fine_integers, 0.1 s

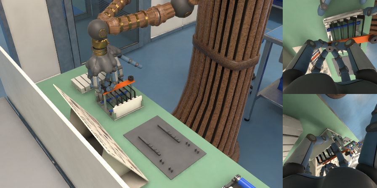R 449 -133 65, -8 65 -75, -10 75 66, 20, tips 0 -20 179, 146 0 157, 0 20 179, -146 0 157. L 577 -15 135, 0 0 -100, -77 -64 0, 23, tips 0 21 178, 21 -1 178, 0 -22 178, -21 0 177. Base. Camera 945 1001 928, -38 -69 -62, -87 49 0
44896,-13296,6524,1926,-28961,-10873,2024,0,-1982,17902,14614,-7,15749,23,2002,17888,-14572,2,15727,57657,-1454,13472,28387,-13407,51,2321,0,2107,17750,2143,-90,17796,-35,-2174,17809,-2147,-3,17747,0,0,0

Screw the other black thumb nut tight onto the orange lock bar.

44883,-13339,6165,1909,-29016,-10730,510,0,-1965,17895,14561,-7,15789,-110,1489,17685,-14577,2,15721,57692,-1451,13393,24275,-19769,-8,852,0,1680,17529,1453,139,17486,40,-1599,17547,-1664,63,17561,-5,3,2
